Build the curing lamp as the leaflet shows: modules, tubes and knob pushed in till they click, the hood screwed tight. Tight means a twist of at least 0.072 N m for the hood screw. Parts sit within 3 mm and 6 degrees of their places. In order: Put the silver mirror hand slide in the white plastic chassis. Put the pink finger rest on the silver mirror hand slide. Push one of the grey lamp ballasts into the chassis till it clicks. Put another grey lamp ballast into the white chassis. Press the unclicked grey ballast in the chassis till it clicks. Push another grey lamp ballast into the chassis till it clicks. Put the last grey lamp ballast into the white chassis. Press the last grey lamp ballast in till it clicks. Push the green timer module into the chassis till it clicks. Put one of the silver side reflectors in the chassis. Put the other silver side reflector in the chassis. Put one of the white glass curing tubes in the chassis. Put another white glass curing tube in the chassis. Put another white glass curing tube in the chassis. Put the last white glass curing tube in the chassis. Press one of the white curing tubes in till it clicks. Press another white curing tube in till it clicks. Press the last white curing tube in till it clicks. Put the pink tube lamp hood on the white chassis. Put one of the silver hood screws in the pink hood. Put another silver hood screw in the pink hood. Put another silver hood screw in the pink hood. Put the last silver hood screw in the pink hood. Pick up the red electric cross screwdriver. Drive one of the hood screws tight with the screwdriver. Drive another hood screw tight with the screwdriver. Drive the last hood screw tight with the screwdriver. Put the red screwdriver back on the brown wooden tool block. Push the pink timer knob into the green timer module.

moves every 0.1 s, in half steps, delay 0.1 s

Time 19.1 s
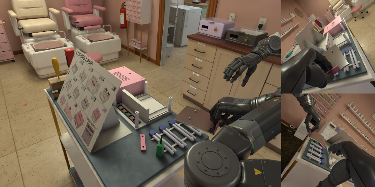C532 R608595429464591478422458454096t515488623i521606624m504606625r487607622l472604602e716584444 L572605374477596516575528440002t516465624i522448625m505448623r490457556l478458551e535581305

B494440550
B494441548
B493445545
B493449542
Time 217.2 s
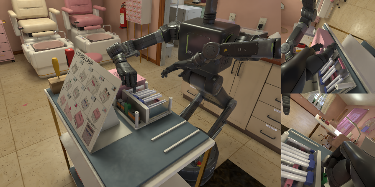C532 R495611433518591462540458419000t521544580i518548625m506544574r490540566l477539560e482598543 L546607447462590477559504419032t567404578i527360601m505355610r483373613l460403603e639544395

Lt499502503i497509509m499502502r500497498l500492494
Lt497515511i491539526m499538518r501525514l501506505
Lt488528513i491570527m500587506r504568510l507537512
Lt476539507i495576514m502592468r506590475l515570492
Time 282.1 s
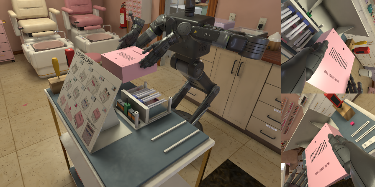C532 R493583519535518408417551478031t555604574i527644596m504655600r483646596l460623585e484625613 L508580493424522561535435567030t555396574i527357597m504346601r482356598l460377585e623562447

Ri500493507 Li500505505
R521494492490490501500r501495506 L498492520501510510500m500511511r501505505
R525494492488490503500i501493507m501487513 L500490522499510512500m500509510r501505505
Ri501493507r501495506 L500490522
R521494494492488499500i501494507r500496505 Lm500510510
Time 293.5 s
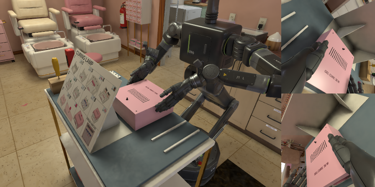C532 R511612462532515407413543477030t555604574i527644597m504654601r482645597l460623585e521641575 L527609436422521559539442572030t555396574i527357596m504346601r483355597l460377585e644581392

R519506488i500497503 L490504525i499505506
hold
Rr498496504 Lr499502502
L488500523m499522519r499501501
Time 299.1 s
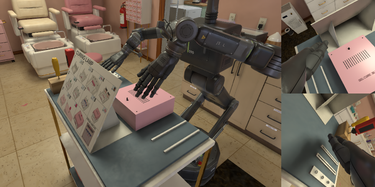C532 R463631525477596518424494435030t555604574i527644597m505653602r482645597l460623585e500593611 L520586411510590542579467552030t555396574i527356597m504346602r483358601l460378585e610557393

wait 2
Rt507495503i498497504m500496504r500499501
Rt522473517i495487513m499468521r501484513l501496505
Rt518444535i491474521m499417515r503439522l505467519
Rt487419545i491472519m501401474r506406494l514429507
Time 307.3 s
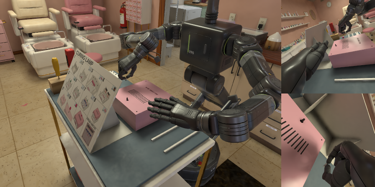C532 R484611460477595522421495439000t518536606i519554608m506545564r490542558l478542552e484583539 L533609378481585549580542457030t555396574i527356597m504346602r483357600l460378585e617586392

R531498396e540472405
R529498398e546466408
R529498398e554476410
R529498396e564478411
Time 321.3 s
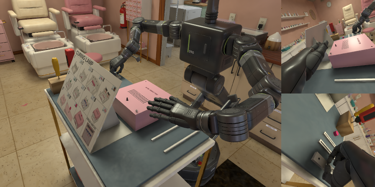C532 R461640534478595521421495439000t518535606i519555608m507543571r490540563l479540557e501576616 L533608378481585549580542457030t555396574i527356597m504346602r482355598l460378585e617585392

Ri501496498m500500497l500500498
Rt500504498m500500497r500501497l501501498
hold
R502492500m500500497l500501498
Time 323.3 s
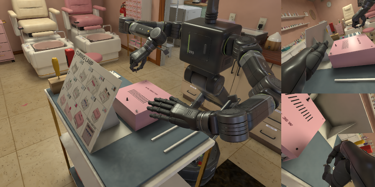C532 R500611484477595522421495439000t517535606i519554608m507544564r490541558l478541553e481560551 L533609378481585549580542457030t555396574i527356597m504346602r482355598l460378585e617586392

R567498415e544420379
R567498415e550442386
R567498415e551476392
R567496415e553498398
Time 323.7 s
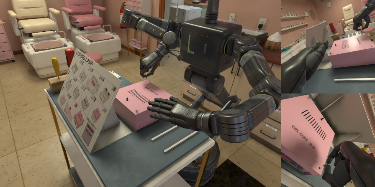C532 R514611465477595522421495439000t517535606i519554608m507544564r490541558l478541553e491549527 L533609378481585549580542457030t555396574i527356597m504346602r482355598l460378585e617586392

R567498417e556504404
R567498417e560510411
R567498417e561524415
R565496419
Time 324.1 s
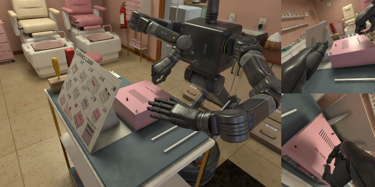C532 R527611447477595522421495439000t517535606i519554608m507544564r490541558l478541553e503551508 L533608378481585549580543457030t555396574i527356597m504346602r482355598l460378585e617585392

R561500425
R545508444
R527520468
R511520489
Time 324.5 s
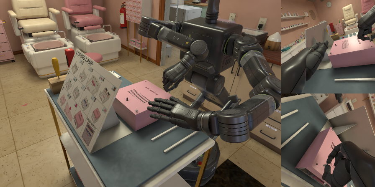C532 R537613435478595522421495439000t517535606i519554608m507544564r490541558l478541553e512554498 L533609378481585549580543457030t555396574i527356597m504346602r482355598l460378585e617585392

hold
hold
hold
hold
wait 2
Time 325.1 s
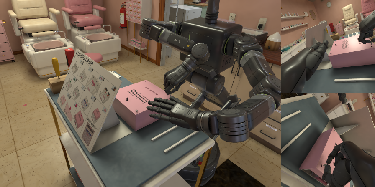C532 R538615434477595521421495439000t517535606i519554608m507544564r490541558l478541553e514556496 L533609378481585549580542457030t555396574i527356597m504346602r482355598l460378585e617585392

R498500504
hold
R500498504
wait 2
R502500502500500496500
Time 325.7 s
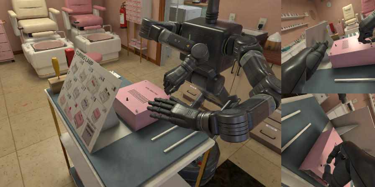C532 R537615435478595521421495439000t517535606i519554608m507544564r490541558l478541553e514556497 L533609378481585549580542457030t555396574i527356597m504346602r482355598l460378585e617585392

R502504502499500492500
hold
R500502502
R500502502
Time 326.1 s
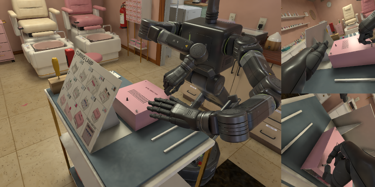C532 R538616434481596521421498439000t517535606i519554608m507544564r490541558l478541553e513557497 L533609378481585549580542457030t555396574i527356597m504346602r482355598l460378585e617585392

R502504502e500516496
R500504502e498524496
Re498520498
R498500502
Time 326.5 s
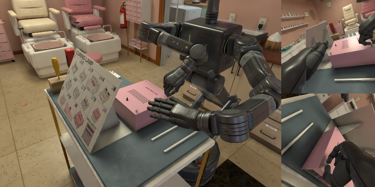C532 R538617434481596521421498439000t517535606i519554608m507544564r490541558l478541553e512560497 L533609378481585549580542457030t555396574i527356597m504346602r482355598l460378585e617586392

R500502504
R502504504
R502504504
R500502502
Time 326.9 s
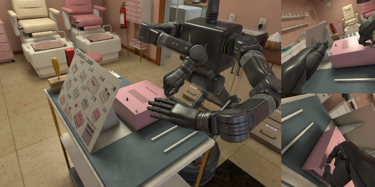C532 R538618434481596521421497439000t517535606i519554608m507544564r490541558l478541553e512561497 L533609378481585549580542457030t555396574i527356597m504346602r482355598l460378585e617585392

hold
hold
Rt501502499i500497498m500500501r500501500
Rm500500502r500500501l500500501
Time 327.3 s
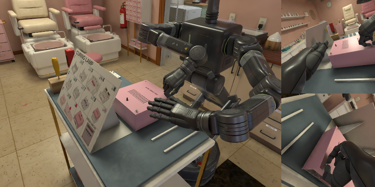C532 R537618434481596521421497439000t517535606i519554608m507544564r490541558l478541553e512561497 L533609378481585549580542457030t555396574i527356597m504346602r482355598l460378585e617585392

hold
Rm500500502r500500502l501499502
Rt500501500i500499500m500500501r500500501l501500500
Rt499500500i500500501m500500499r500500499l500500499
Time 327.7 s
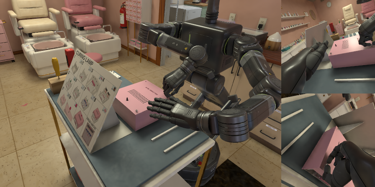C532 R537618434481596521421497439000t518535606i519554608m507544567r490542560l479540554e512561497 L533609378481585549580542457030t555396574i527356597m504346602r482355598l460378585e617585392

Rt500499500i500501500
Rt500498500i500502500
Rt500497500i499504500
Rt500496500i499507500m500500502r500500502l501499502
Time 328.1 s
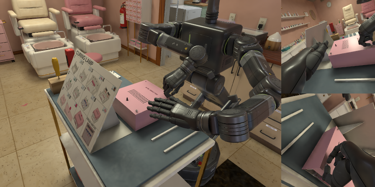C532 R537618434481596521421497439001t517534606i519556608m507544565r490541558l478541553e512561497 L533609378481585549580542457030t555396574i527356597m504346602r482355598l460378585e617585392

Rt500499500m500500506r500499504l500499504
Rm499499507
Rr499500503l500500503
Rm500500502r499500503
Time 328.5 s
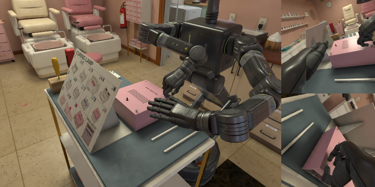C532 R537618434481596521421497439006t517532606i518562608m506543572r490541562l478540557e512561497 L533609378481585549580542457030t555396574i527356597m504346602r482355598l460378585e617585392

R502494504m500500502r500500502l500500502
R502490504r500500502
R497476508
R491458515l501500501
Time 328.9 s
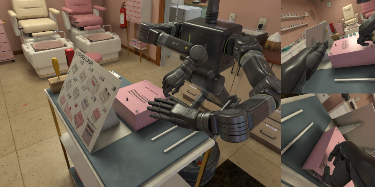C532 R537616435481596521421497439006t517532606i518562608m506543574r490541565l478540559e512560497 L533609378481585549580542457030t555396574i527356597m504346602r482355598l460378585e617585392

R475456536
R455472562
R437492583e438474569
R432498589e445450578
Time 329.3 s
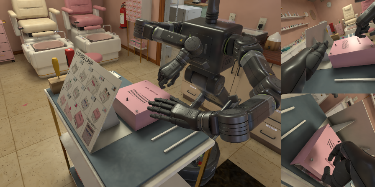C532 R531611443481596520421497439006t517532606i518562608m506543574r490541566l479540559e506557503 L533609378481585549580543457030t555396574i527356597m504346602r482355598l460378585e617585392

R434498591e453442582
R436498591e452462590
R436496589502500502500
R434498589
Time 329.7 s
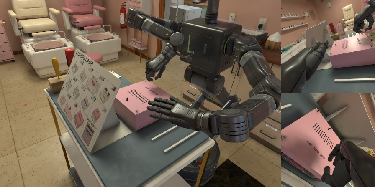C532 R517611461481596520421497439006t517532606i518562608m506543574r490541566l479540559e494548521 L533608378481585549580543457030t555396574i527356597m504346602r482355598l460378585e617585392

R432498589
R432498589
R434498589e474502614
R436498589500502502500e482502619
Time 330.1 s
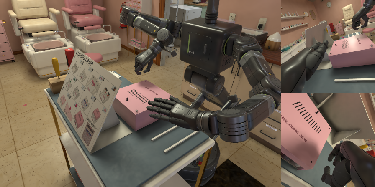C532 R501611481480596521421497439006t517532606i518562608m506543574r490541566l479540559e484549549 L533609378481585549580542457030t555396574i527356597m504346602r482355598l460378585e617585392

R434498589e490512624
R434500587e497518628
R434504587e505532629
R437508585502500502500
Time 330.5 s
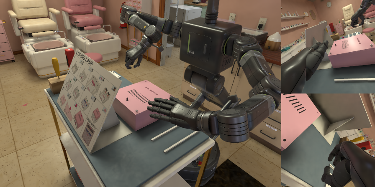C532 R489611497479596521421496439006t517532606i518562608m506543574r490541566l479540559e483551569 L533609378481585549580542457030t555396574i527356597m504346602r482355598l460378585e617586392

R437518585
R441528579
R443536576
R448544572500500502500
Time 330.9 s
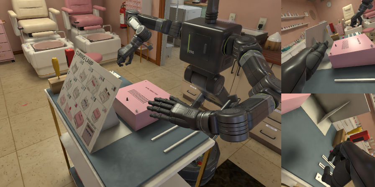C532 R477616514479595521421496439006t517532606i518562608m506543574r490541566l479540559e487559593 L533608378481585549580542457030t555396574i527356597m504346602r482355598l460378585e617585392

R448548572
R450548570
R450550570
R450548568
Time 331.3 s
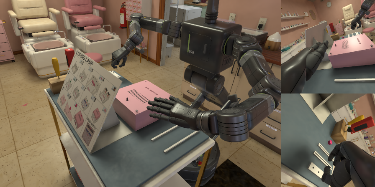C532 R466626528478595522421496439006t517532606i518562608m506543574r490541566l479540560e496567610 L533608378481585549580542457030t555396574i527356597m504346602r482355598l460378585e617585392

R457546561500500502500
R468546547
R482540529
R493534513
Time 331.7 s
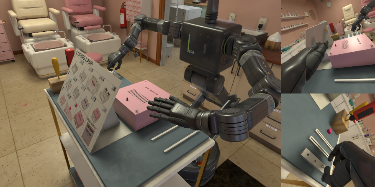C532 R457636540478595522421495439006t517532606i518562608m506543574r490541566l479540560e504571619 L533608378481585549580542457030t555396574i527356597m504346602r482355598l460378585e616585392

R500524504
hold
hold
hold
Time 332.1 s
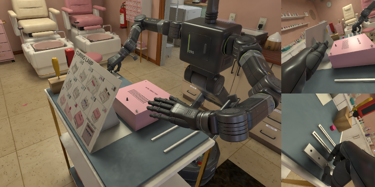C532 R457640540478595522421495439006t517532606i518562608m506543574r490541566l479540560e504572619 L533608378481585549580542457030t555396574i527356597m504346602r482355598l460378585e616585392

hold
hold
R502496498
hold
hold
R502498500
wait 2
Rt500505500i501495500
hold
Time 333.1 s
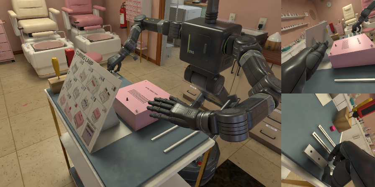C532 R457640540478595522421495439006t517532606i518562608m506543574r490541566l479540560e504572619 L533608378481585549580542457030t555396574i527356597m504346602r482355598l460378585e617585392

Ri500495500
Ri500495500
Ri500495500
Rt500497500i500499499
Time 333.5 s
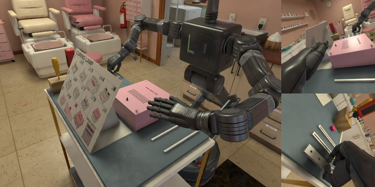C532 R457640540478595522421495439000t517537606i518556609m506543574r490541566l479540560e504572619 L533608378481585549580542457030t555396574i527356597m504346602r482355598l460378585e617585392

Rt501500499i501498498m500501499l500500499
Rt501502498i501497497m500500497r500500497l500500497
Rt501504498i501496498m500500497
Rt500503499m500500497r500500497l501500497
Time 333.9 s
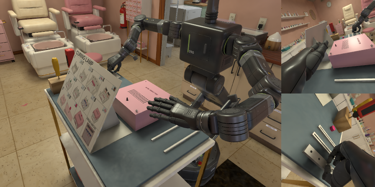C532 R457640540478595522421495439000t518535606i519555607m506544573r490541565l479540558e504572619 L533608378481585549580542457030t555396574i527356597m504346602r482355598l460378585e617585392

Rm500500497r500500497l501501498
Rm500500497l501501498
Rt500504498m500500497r500500497l500500498
hold
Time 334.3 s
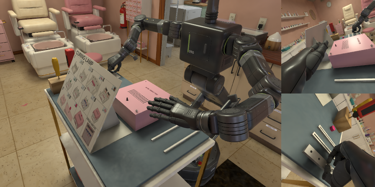C532 R457640540478595522421495439000t518535606i519554607m506543568r490541560l479540554e504572619 L533608378481585549580542457030t555396574i527356597m504346602r482355598l460378585e617585392

R502494500m500500497r500501498l500501498
R502484500
R502466494
R503446484m500501499r500501499
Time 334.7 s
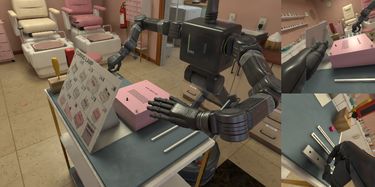C532 R457637540478595521421495439000t518535606i519554607m506543565r490541558l479541553e504572619 L533608378481585549580542457030t555396574i527356597m504346602r482355598l460378585e617585392

R507436464
R511432437e458472454
R513434419e445464435
R511434413e444458423
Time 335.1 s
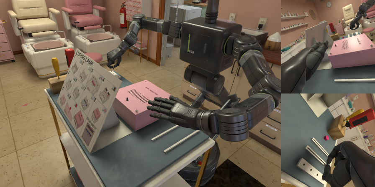C532 R458624528477595521421495439000t518535606i519554607m506544564r490542558l479541552e497567611 L533608378481585549580542457030t555396574i527356597m504346602r482355598l460378585e616585392

R513440413e449460417
R514442407e451458410
R516456405e458462400
R516472401e463468392
